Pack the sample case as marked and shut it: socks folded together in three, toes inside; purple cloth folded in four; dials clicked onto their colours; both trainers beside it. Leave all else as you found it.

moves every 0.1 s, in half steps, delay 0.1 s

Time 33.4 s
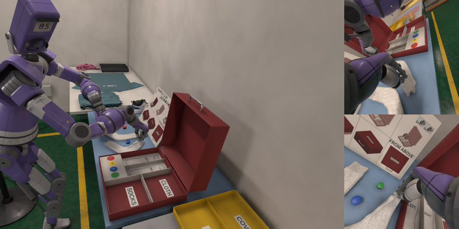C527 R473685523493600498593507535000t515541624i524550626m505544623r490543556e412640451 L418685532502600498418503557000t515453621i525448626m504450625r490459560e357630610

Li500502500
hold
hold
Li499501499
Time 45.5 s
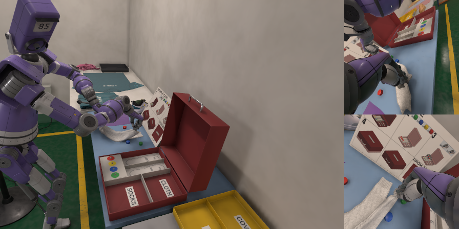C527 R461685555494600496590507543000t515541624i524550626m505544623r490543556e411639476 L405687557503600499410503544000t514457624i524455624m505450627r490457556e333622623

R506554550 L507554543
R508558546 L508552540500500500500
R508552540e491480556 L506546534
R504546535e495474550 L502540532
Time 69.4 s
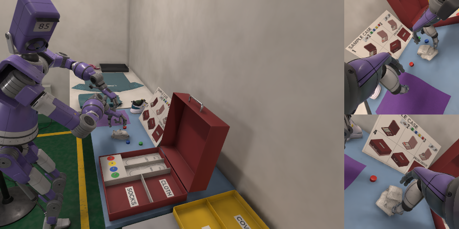C527 R429688558510599502597490521076t515502624i524592626m506593626r490540566e407644476 L408674601500600500402500521040t515481624i523425626m506426625r490459566e316604629

R496562500e484514498
R498558501t500499500e487512501
R500544500e489510500
R499536498e491510499
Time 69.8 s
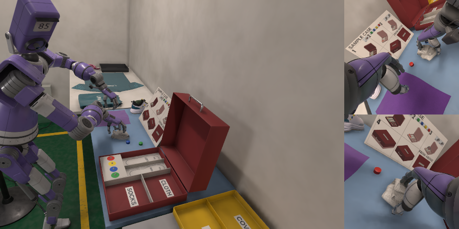C527 R429699558510599502597490521078t515500624i524593626m506594625r490540566e404647476 L408674601500600500402500521040t515481624i523425626m506426625r490459566e316604629

R500522500
R499514498
Rm500499500
hold
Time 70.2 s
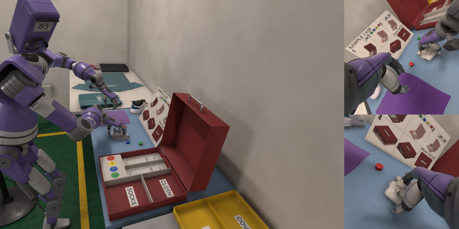C527 R429702558511599503597489521079t515500624i524593626m506594625r490540566e403648476 L408674601500600500402500521040t515481624i523425626m506426625r490459566e316604629

hold
Rt500502500m500498500
R500504500t500505500i500496500m500495500
R502504499t500506500
Rt500506500i500496500m500495500
R502504499t500505500i500495500m500495500
R504504500t500505500m500495500
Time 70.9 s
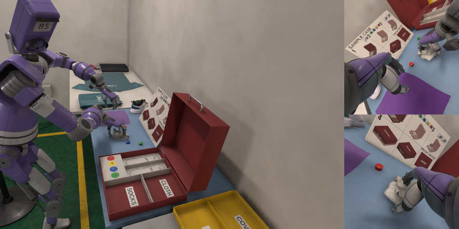C527 R429702558511599503597489521069t515506624i524590625m506590625r490540566e403648476 L408674601500600500402500521040t515481624i523425626m506426625r490459566e316604629

Rt500505500i500495500m500495500
R502504499t500505500i500495500m500495500
R502504499t500505500i500495500m500495500
R504504500t500504500i500495500m500495500
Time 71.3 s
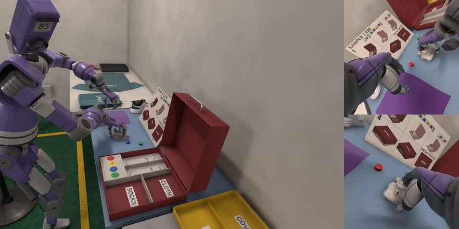C527 R430702558511599503597489521059t515512624i524586625m506586625r490540566e403648476 L408674601500600500402500521040t515481624i523425626m506426625r490459566e316604629

R504506500t500504500i500495500m500495500
R504506500t500503500i500495500m500495500
R504504500t500503500i500495500
R504504500t500503500i500495500m500496501
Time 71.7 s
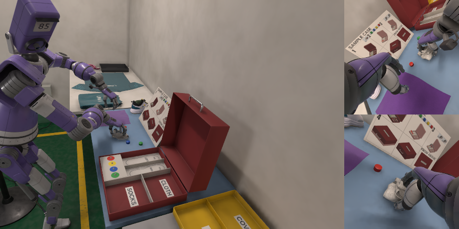C527 R431702558511599503597489521051t515516624i524581625m506581625r490540566e403648476 L408674601500600500402500521040t515481624i523425626m506426625r490459566e316604629

R504506500t500503500i499495500m500496501
R504506500t500503500i499495500m500496500
R504504500t500503500i500495500m500495500
Rt500504500i500495500
